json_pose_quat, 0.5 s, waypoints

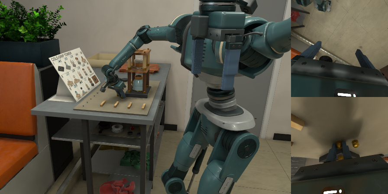R 294 -565 27, -43 -31 -85, 58 -82 0, 19. L 290 420 413, 0 0 -100, 0 100 0, 110. Base. Camera 546 840 534, -26 -90 -34, -96 27 2
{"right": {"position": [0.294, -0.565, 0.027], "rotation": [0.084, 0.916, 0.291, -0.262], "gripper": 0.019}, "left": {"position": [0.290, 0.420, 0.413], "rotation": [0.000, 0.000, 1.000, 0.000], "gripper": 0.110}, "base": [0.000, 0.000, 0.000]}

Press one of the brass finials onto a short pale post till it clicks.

{"right": {"position": [0.301, -0.561, 0.101], "gripper": 0.000}}
